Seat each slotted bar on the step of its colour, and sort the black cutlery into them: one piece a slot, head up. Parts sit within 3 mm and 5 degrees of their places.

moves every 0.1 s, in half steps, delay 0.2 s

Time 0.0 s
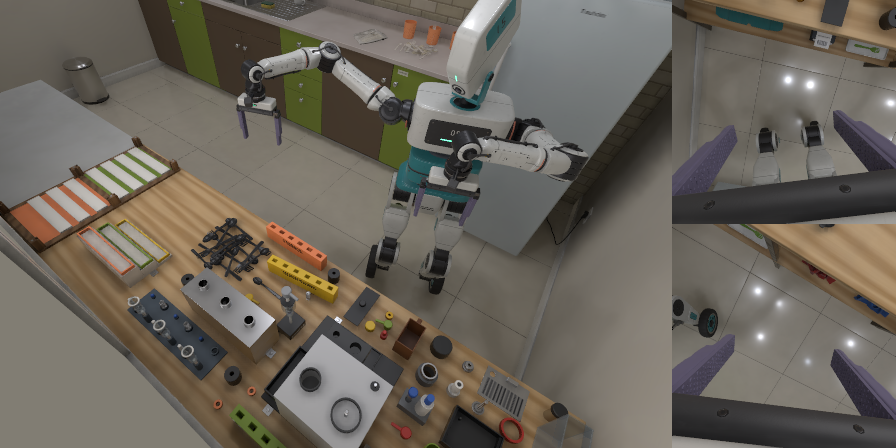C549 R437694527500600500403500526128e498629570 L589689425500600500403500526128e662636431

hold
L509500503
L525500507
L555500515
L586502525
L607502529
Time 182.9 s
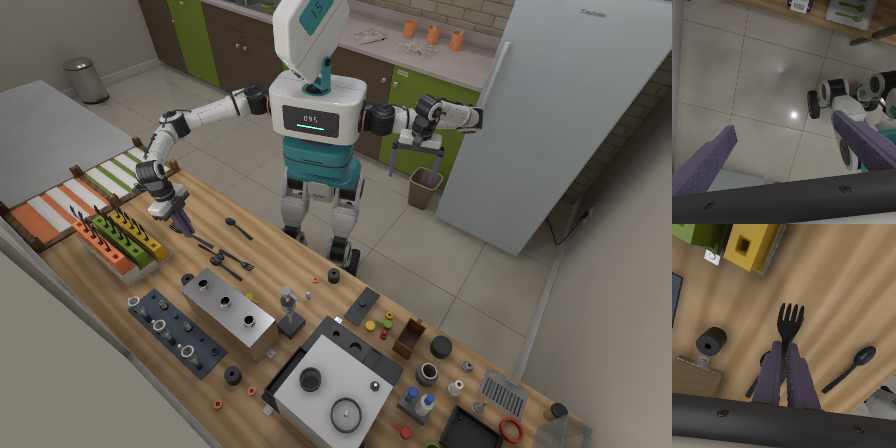C549 R382727433513599496523501597008e363671513 L574691475500600500403500523128e627657517

R427446457499446552500
R426446455492448552500
R426448455488448551500
R427448457483446549500
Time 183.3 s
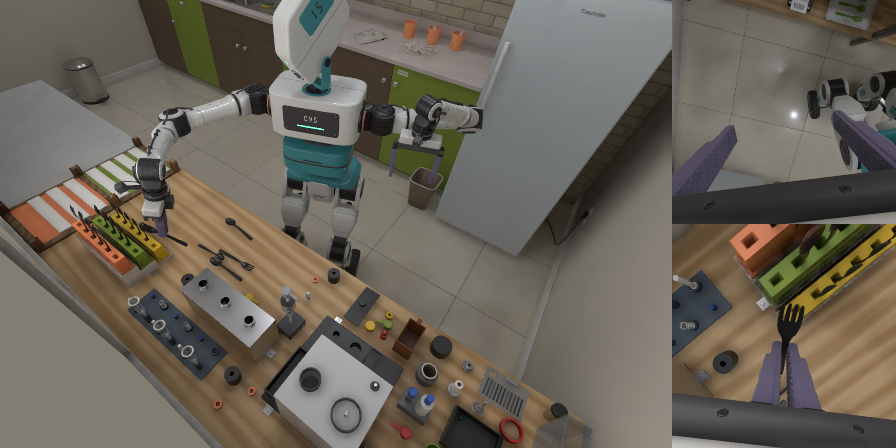C549 R366716424476597495482500598008e370662501 L574691475500600500403500523128e627657517

R427448457478446546500
R427448457473448543500
R431450458471450538500
R439460464472454531500e467506572
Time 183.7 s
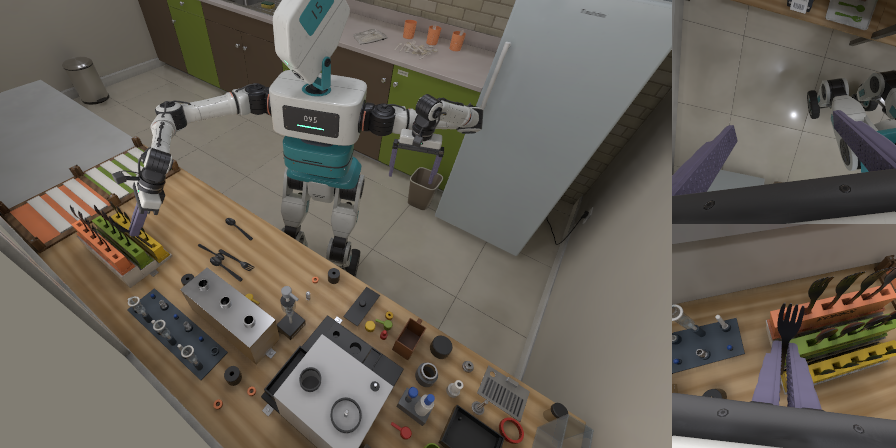C549 R350704414450580467445500583008e366659507 L574691475500600500403500523128e627657517

R452474470474462524500e474508566
R470496482482476516500
R485514490490488507500
R494512495
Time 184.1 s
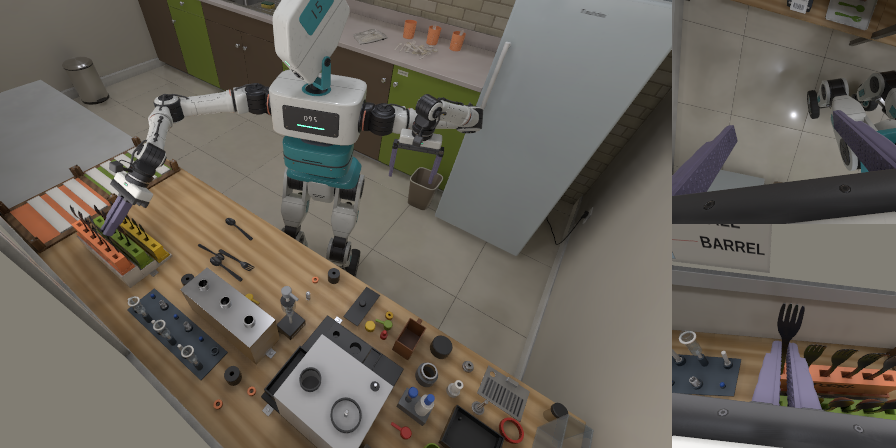C549 R337697407450560437422500562008e359660522 L574691475500600500403500523128e627657517

hold
hold
R500506500502502499500
R500514500502504499500
R500524500
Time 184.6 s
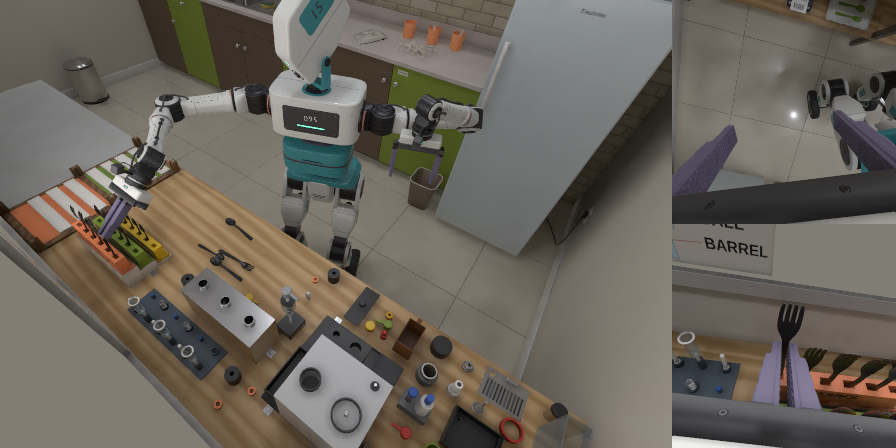C549 R336698406451557434420500559008e358662525 L574691475500600500403500523128e627657517

R500530500
R500540500
R500548500
R500546500
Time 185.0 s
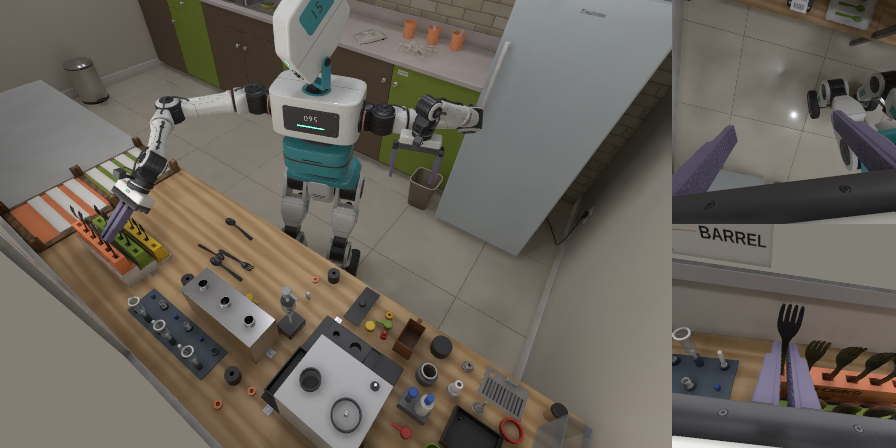C549 R336703406450557435421500561008e358663524 L574691475500600500403500523128e627657517

R500538500
R500520500
R500506500
hold
